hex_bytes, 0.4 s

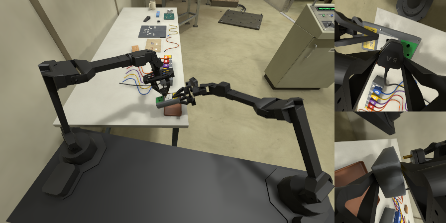R 42 565 539, -95 31 -7, -31 -95 2, 35. L -18 517 556, 26 97 -1, -96 26 -7, 39. Camera 1500, 0 78 62, 100 0 0

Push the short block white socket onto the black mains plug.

7FB81B8007F58007FAA0B7F17AF83D83B81B812901
